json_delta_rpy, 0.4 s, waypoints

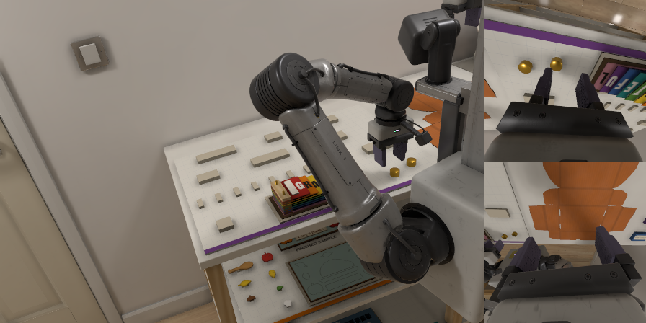R 402 -372 273, 0 0 -100, 0 -100 0, 94. L 277 6 69, 0 1 -100, 20 98 1, 42. Base. Camera -381 684 684, 78 -33 -53, -48 -86 -16

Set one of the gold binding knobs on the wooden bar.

{"right": {"position": {"x": 0.4, "y": 0.2, "z": -0.1}, "rotation": {"roll": 0.1, "pitch": 0.0, "yaw": 0.0}}, "left": {"position": {"x": -3.9, "y": -14.4, "z": -13.3}, "rotation": {"roll": -0.4, "pitch": -0.1, "yaw": 1.4}}, "base": {"forward": 0.0, "left": 0.1, "turn_left": 0.0}}
